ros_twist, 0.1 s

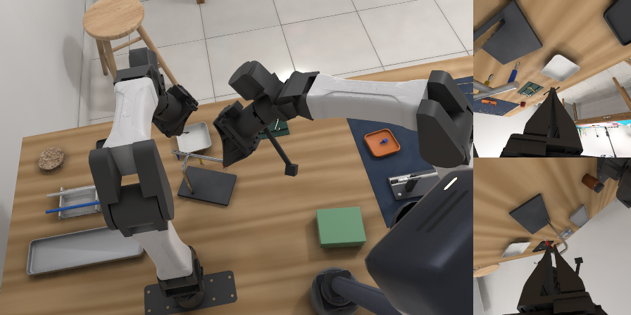R 293 166 128, 1 76 -65, -82 38 43, 8. L 407 273 112, 29 -35 -89, 87 49 8, 0. Camera -189 146 911, 53 0 -85, -15 -98 -10

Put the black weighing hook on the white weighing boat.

right_twist: {linear: {x: 0.000, y: 0.000, z: 0.000}, angular: {x: 0.00, y: 0.00, z: 0.00}}
right_gripper: {position: 0.003}
left_twist: {linear: {x: 0.067, y: -0.026, z: -0.186}, angular: {x: -0.45, y: 0.11, z: 0.45}}
left_gripper: {position: 0.000}
